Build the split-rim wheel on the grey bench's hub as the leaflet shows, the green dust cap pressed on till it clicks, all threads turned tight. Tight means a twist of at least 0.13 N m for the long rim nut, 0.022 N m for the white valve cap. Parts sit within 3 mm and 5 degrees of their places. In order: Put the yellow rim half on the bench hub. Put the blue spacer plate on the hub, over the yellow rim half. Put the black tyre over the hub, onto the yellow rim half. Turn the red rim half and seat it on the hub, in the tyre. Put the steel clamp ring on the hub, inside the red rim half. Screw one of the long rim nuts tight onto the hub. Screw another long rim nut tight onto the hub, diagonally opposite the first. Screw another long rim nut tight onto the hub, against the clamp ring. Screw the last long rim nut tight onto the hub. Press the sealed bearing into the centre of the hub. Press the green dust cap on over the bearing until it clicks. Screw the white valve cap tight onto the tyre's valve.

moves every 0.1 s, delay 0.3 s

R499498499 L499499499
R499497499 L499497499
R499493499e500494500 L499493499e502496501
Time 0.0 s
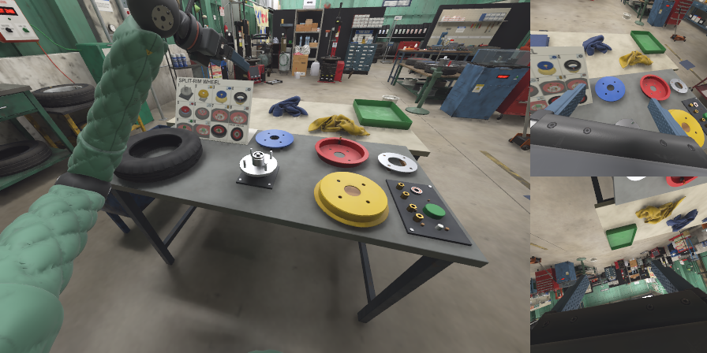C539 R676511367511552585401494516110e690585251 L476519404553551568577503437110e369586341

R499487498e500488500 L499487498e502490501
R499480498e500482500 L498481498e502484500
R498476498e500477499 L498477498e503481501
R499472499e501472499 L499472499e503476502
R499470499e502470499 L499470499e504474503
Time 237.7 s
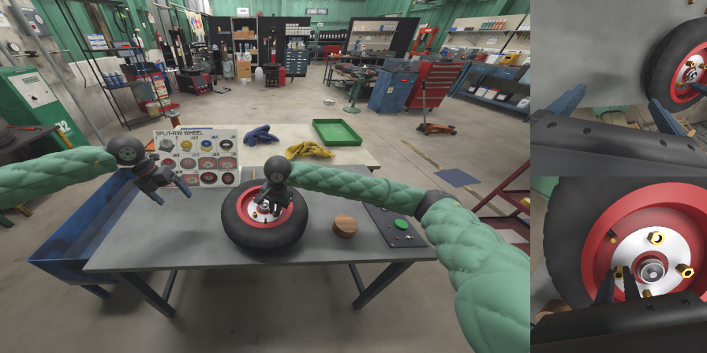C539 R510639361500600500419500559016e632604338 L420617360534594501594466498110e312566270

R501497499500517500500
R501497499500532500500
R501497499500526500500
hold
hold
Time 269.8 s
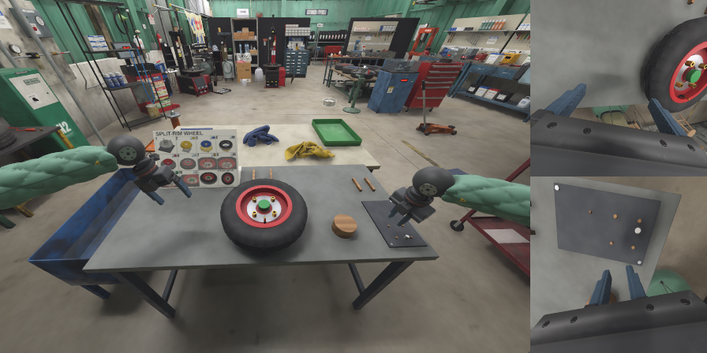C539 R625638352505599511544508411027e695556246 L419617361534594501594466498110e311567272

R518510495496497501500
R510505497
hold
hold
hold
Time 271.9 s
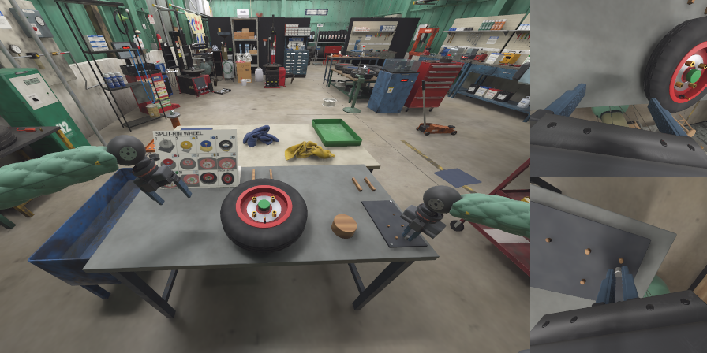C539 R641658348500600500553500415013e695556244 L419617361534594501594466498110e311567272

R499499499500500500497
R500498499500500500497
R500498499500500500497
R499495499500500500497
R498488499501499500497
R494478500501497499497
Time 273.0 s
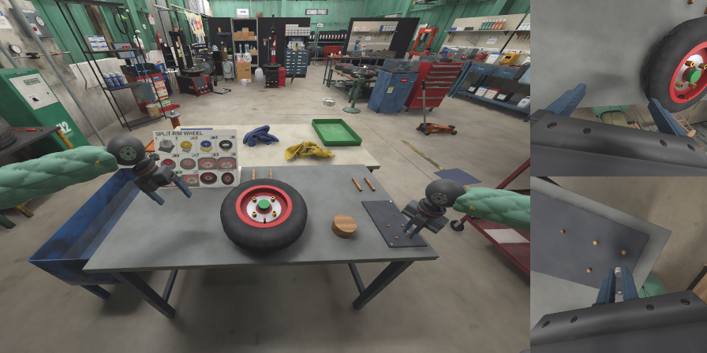C539 R638649348501600502558501418012e695554242 L419617361534594501594466498110e311567272

R452473516508475493497
R452476516507476494497
R449478517507476495497e493514543
R448480517506476495497e490512548
R447481517505476495497
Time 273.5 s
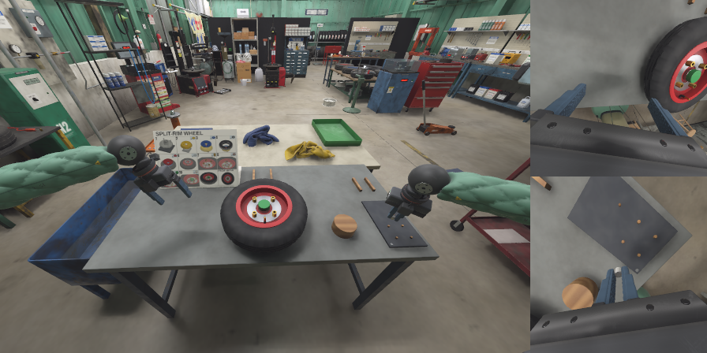C539 R618634355508598517583502445012e695557250 L419617361534594501594466499110e311567272

R445482516505475495497
R447485514504477496497
R446487510503477496497
R445491506501477496497
R444493504501477497497
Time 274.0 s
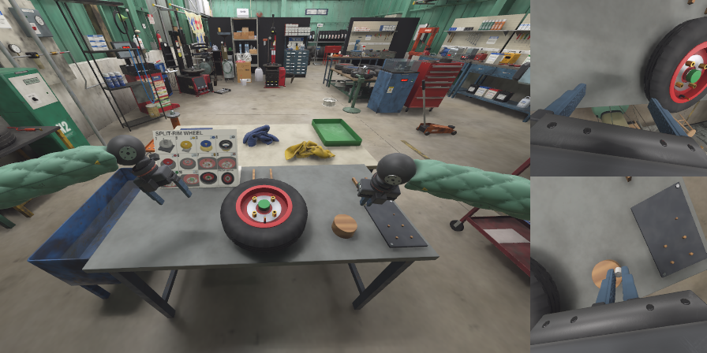C539 R592625364507595529599497484012e690563271 L420617361534594501594466498110e311567271

R444495502501478497497e473509552
R443495501500477497497
R443495499499477496497
R444496497498478496497
R445498494497477497497
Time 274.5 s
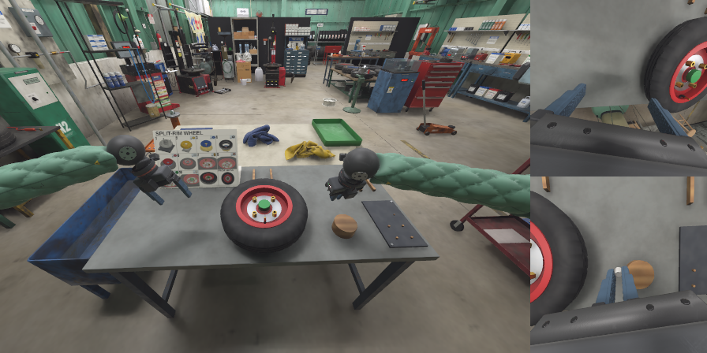C539 R563621367501594533597491524012e680570296 L420617361534594501594466498110e311567271

R445499490495476497497
R446500486493476496497e456503548
R447500483491476495497
R449501482490476495497
R451502481490476495497
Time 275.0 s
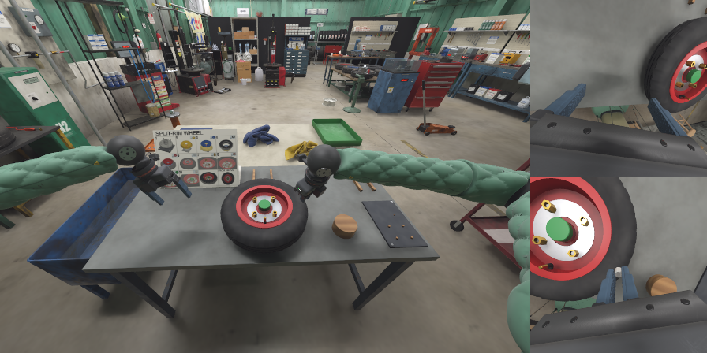C539 R534620364495596526577488562012e662573321 L420617361534594501594466498110e311566271

R456502480491478495497
R462502480492480495497
R469502482492482496505
R478502486494486498500
R487501490496491499500
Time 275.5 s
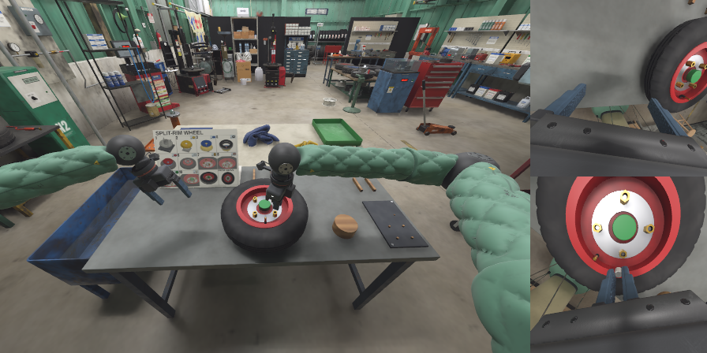C539 R509622355497600508545494589012e639574343 L420617360534594501594466498110e312566270

R495500495
hold
hold
hold
hold
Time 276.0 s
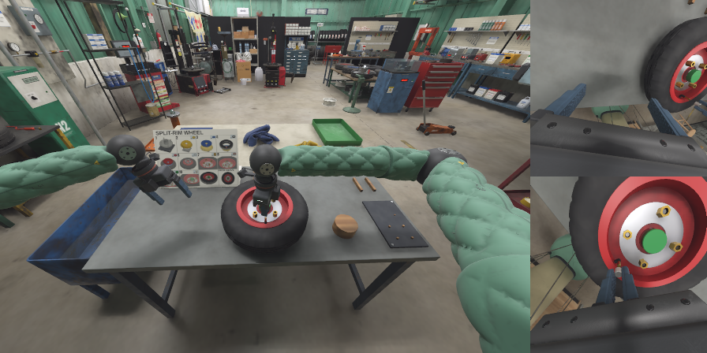C539 R501623350500600500528500596012e626575350 L420617360534594501594466498110e312566271

R502499499
R503499499
hold
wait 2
R501503499
R501507498
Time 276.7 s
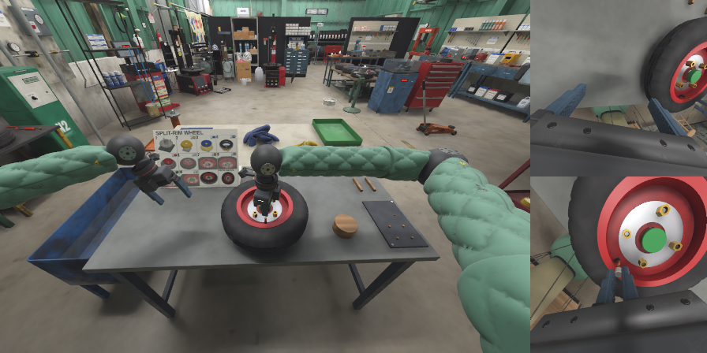C539 R501623350500600500528500596012e627575350 L420617360534594501594466498110e312566271

R502510498
R502511499
R502510499
R501508499
R501506499
R501506499
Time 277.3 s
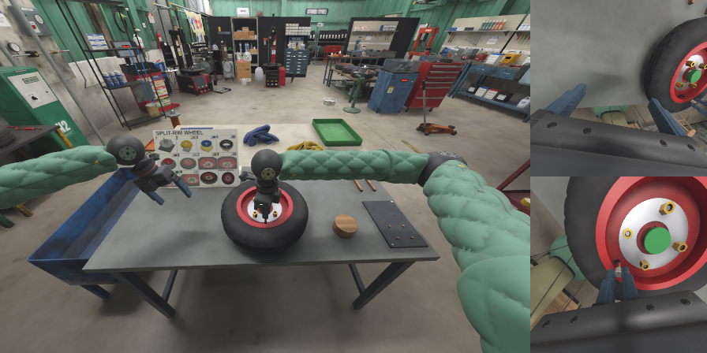C539 R501627350500600500528500596012e627577349 L420617360534594501594466498110e312566271

R501504499
hold
hold
R501501499500523500500
R502501499500546500500
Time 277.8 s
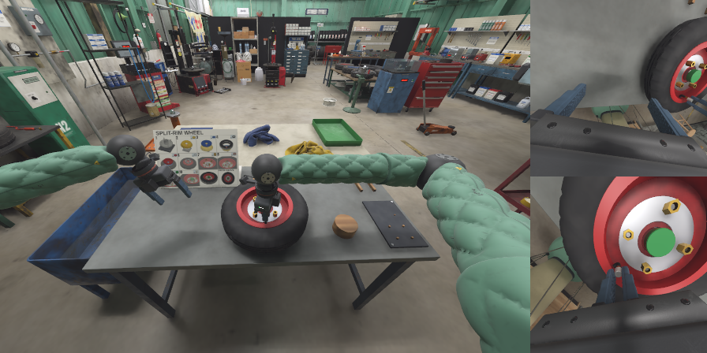C539 R501630350500600500528500596012e627579349 L420617360534594501594466498110e312566271

R502501499500559500500
R502501499500559500500e499511498
R502501499500560499500
R502501500500559499500
R502500500500560499500
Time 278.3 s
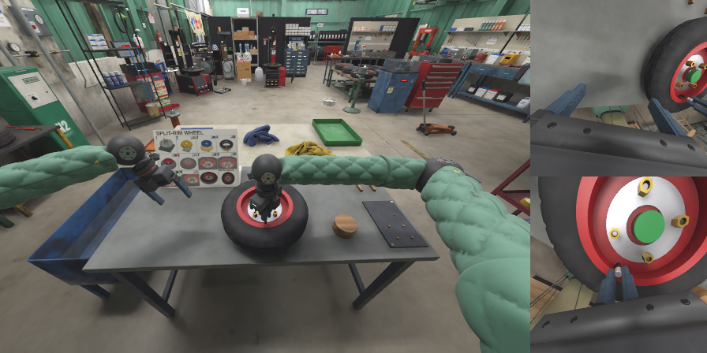C539 R501630350500600500572501570012e627582349 L420617360534594501594466498110e312566271

R502500500501560500500
R503500500501560500500
R503500500500560500500
R503500500500561499500
R503500500500561499500
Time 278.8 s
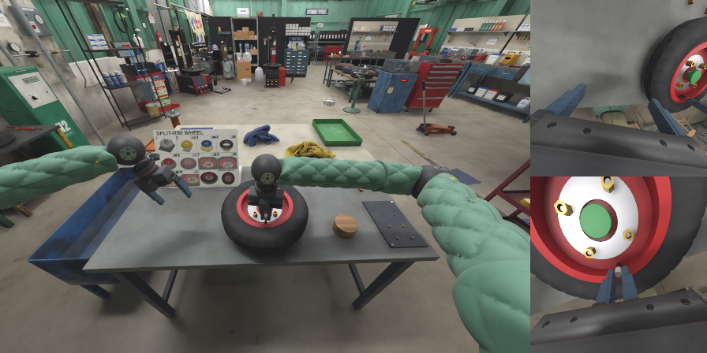C539 R501630350500600500597500474012e627588347 L420617360534594501594466498110e312566271

R504500499500560499500
R504500499500560500500
R504500499500559499500
R504500499500559499500
R503500498500560499500
